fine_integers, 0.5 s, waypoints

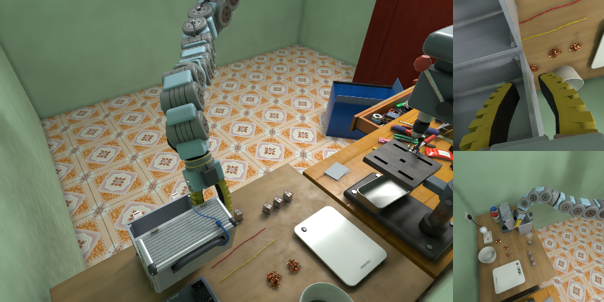R 715 -482 201, 48 -2 -88, 4 100 0, 32. Base. Camera 1074 -712 768, -62 45 -65, 60 80 -1
71473,-48186,20099,593,26388,-141,3185,0,0,0

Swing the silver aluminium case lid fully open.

64227,-47889,25724,509,26284,-109,9200,0,9,1
